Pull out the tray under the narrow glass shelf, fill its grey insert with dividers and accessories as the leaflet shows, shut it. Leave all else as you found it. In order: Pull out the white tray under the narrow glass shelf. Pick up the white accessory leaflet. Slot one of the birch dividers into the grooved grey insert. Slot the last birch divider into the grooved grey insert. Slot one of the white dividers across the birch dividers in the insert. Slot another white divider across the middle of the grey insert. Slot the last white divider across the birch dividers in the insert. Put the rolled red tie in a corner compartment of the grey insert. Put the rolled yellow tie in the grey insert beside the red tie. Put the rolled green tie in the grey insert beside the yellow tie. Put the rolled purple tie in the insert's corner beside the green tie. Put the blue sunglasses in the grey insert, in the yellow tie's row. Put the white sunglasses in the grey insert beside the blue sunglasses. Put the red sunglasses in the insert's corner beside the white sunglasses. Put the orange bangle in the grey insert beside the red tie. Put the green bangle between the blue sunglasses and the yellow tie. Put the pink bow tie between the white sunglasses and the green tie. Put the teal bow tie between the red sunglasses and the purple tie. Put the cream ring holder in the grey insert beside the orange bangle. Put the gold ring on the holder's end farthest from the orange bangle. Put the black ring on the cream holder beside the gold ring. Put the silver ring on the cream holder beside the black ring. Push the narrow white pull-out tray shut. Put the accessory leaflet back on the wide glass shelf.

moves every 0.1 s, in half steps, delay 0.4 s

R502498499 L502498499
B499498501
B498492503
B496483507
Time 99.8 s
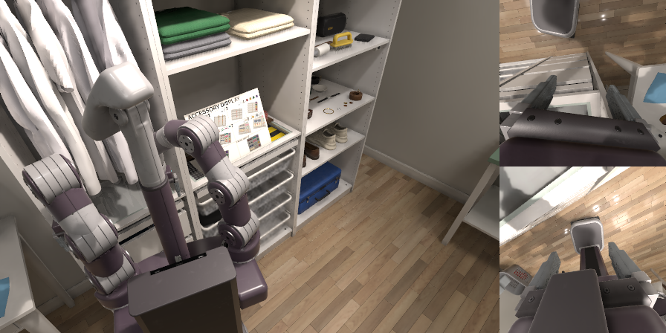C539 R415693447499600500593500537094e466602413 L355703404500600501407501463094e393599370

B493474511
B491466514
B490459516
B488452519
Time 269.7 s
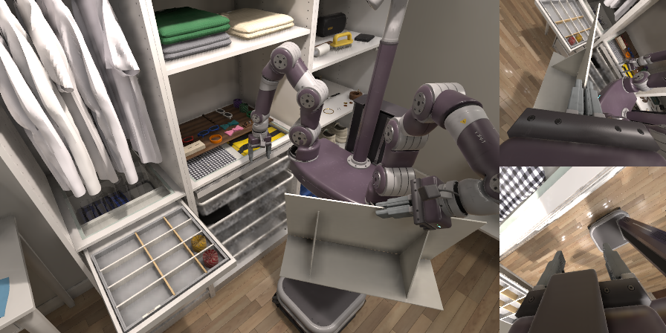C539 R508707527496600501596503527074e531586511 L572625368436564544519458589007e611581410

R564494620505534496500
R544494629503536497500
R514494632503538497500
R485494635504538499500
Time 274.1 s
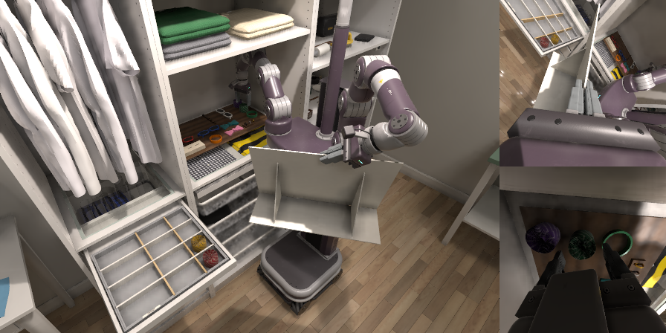C539 R484709669500600501581501441074e504616612 L549625418436563543519458589007e588581460

hold
R499500498500500500469
hold
hold
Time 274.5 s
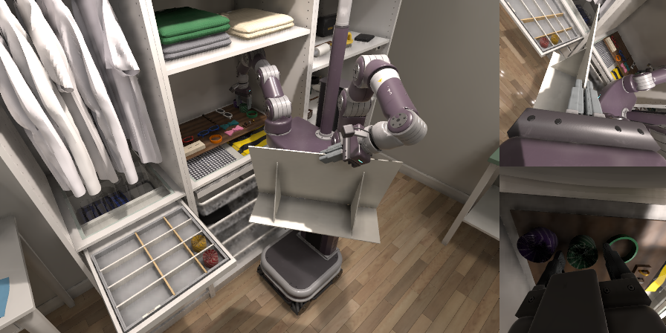C539 R484713669500600500581500441074e504619614 L549625418436564543518458589007e588581460

R501498497
hold
R502498499500500500494
hold
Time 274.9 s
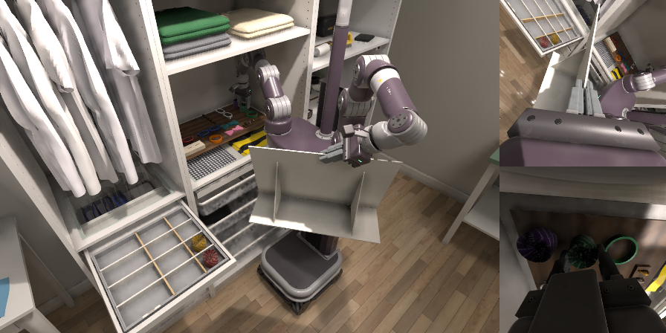C539 R484714669500600500581500441050e504619614 L549625418436564543518458589007e588581460

hold
R499498498502500499507
hold
hold
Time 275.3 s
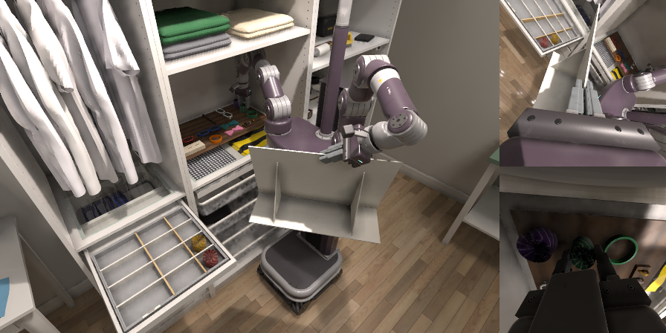C539 R484714669500600500581500441045e504620614 L549625418436564543518458589007e588581460

R501498497
hold
R501486497
R501466497
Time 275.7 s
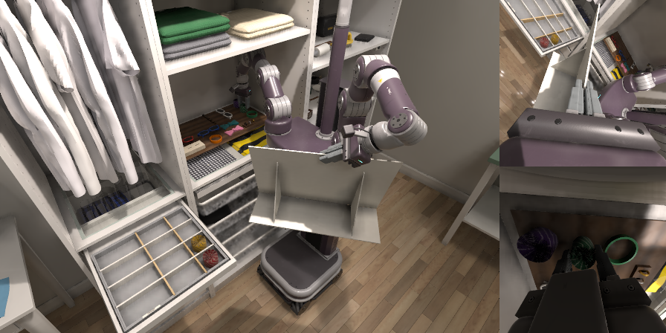C539 R484714669500600501581500441045e504619614 L549625418436564543518458589007e588581460

R505444488
R510426472
R511436469
R507466481
R502492493497500499500
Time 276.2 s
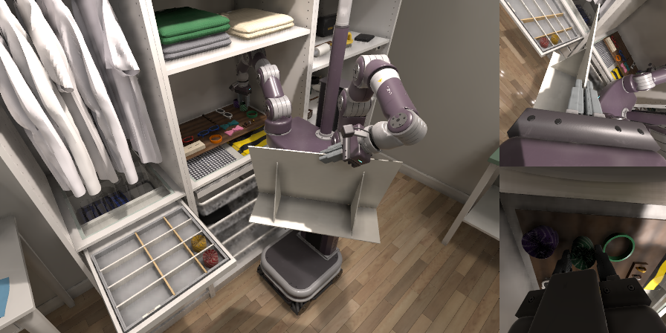C539 R484709669500600501581501441045e504617613 L549625418436564543518458589007e588581460

hold
hold
hold
R501496497
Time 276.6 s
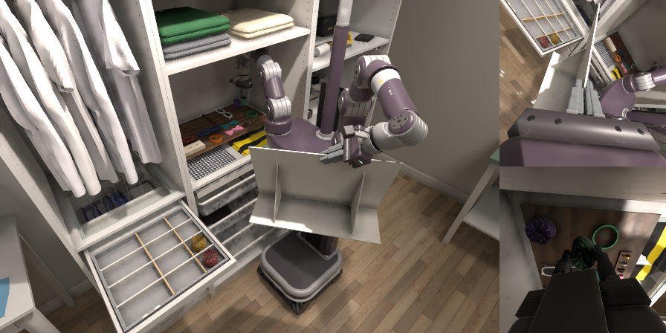C539 R486699664500600501581501441045e506608608 L549625418436563543518458589007e588581460

R501496496
R501496496
hold
hold
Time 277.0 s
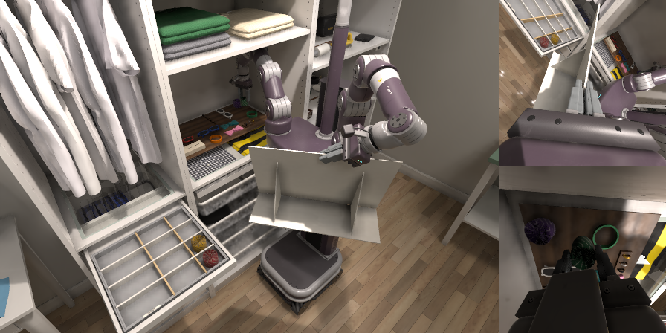C539 R486699665500600500581500441045e506608608 L549625418436564543518458589007e588581460

hold
B502507500
B506519499
B511532499
R504490486 B514543499
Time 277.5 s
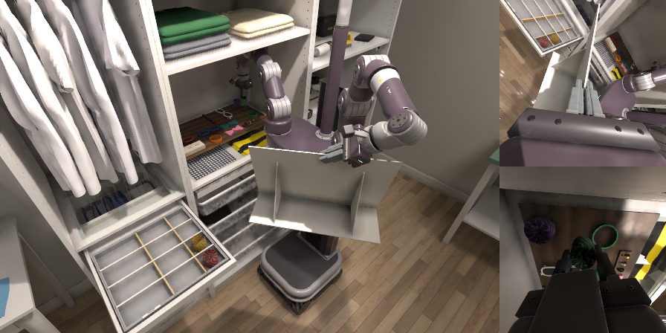C539 R486699664500600500581500441045e506608608 L549625418436564543518458589007e588581460

B517551498
B519557498
B519559498
B518557498
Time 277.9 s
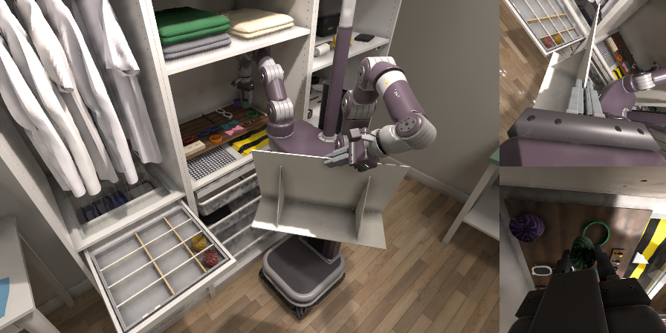C539 R491699653500600500581500441045e511607595 L554625407436564543519458589007e593581447

B517551498
B515543499
B511533499
B506520499
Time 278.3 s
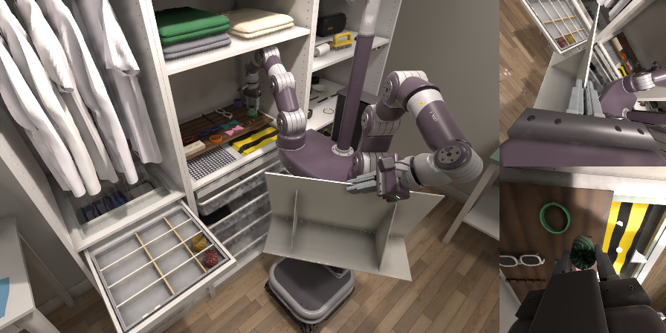C539 R500699631500600500580500441045e519608578 L562625385436563544519458589007e599581429

hold
hold
hold
hold
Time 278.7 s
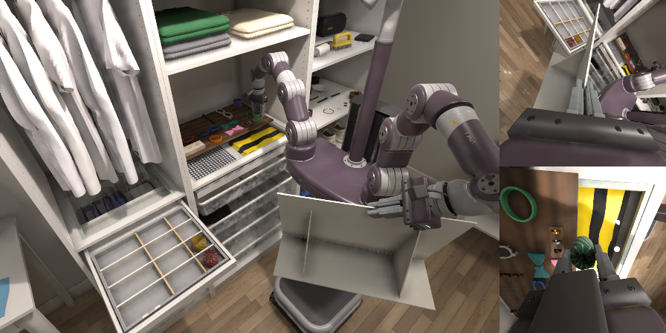C539 R507698613500600501580500440045e527608558 L568626366436563544520458588007e607581409

hold
hold
hold
hold
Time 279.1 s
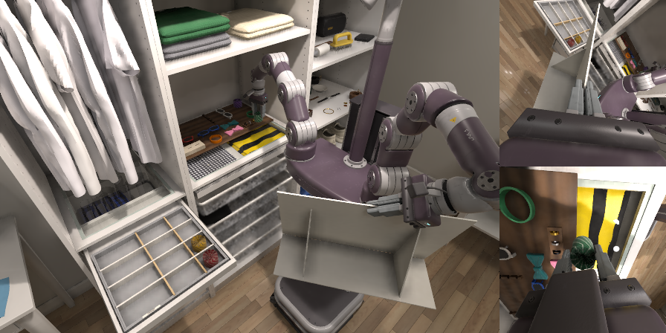C539 R507700615500600500580500440045e527608558 L567625369437564544520459589007e607581409

R536500456500486500500
R571500411500474500500
R589496388498470501500
R588496386498468501500
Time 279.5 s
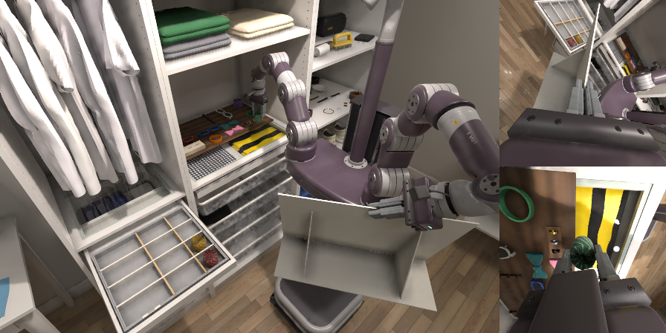C539 R507699614500600500580500440045e527608558 L568625368437564544520458589007e607581409

R579500383498466501500
R565504379497464499500
R538506374497462499500
R508506367497460499500
